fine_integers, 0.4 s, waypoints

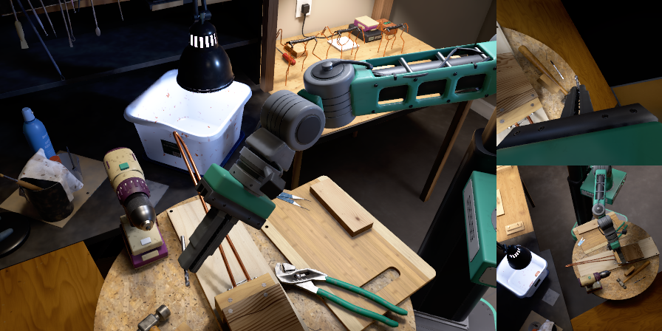R 474 -611 197, 64 -40 -66, 33 -63 70, 5. Camera 799 -423 726, -71 -22 -67, -31 95 1
47385,-61124,19747,22728,7558,6987,512

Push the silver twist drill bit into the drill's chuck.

48034,-64493,20024,18391,9985,8391,7
